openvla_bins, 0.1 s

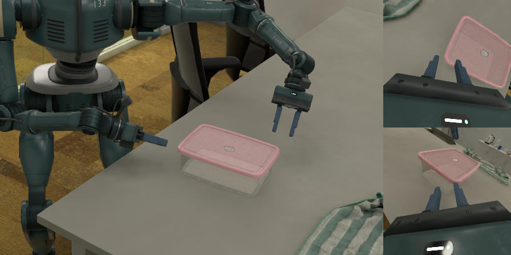R -87 42 1693, 92 28 29, 29 1 -96, 32. L 267 8 1720, -28 95 -12, -96 -27 9, 39. Camera 959, 9 -87 -49

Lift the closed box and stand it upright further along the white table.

128 132 127 139 127 131 74 132 132 131 122 139 134 105
